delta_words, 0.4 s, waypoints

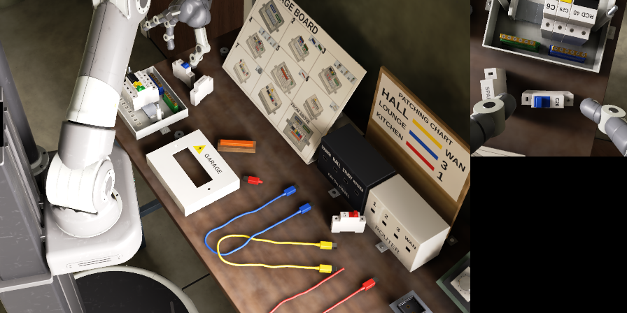R -142 1405 1465, -23 95 -21, -68 0 74, 70, tips 0 -48 176, 30 125 156, 0 46 178, -30 124 157. Camera 1521, 0 79 62, 100 0 0

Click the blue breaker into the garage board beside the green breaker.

R right 3 down 8 away 2 ccw 2 open 1t500500500i500500500r500500501
